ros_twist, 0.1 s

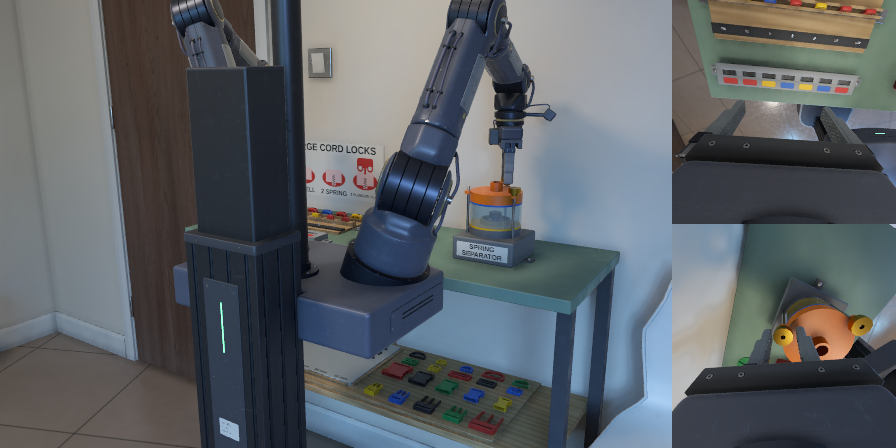R 518 -195 176, 0 0 -100, -89 -46 0, 35. L 332 416 197, 0 0 -100, 0 -100 0, 110. Base. Camera -914 -741 442, 78 57 -24, 58 -81 -2

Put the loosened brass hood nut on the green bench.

right_twist: {linear: {x: 0.001, y: -0.004, z: 0.004}, angular: {x: -0.01, y: 0.01, z: -2.10}}
right_gripper: {position: 0.022}
left_twist: {linear: {x: 0.000, y: 0.000, z: 0.000}, angular: {x: 0.00, y: 0.00, z: 0.00}}
left_gripper: {position: 0.110}
cmd_vel: {linear: {x: 0.000, y: 0.000}, angular: {z: 0.00}}
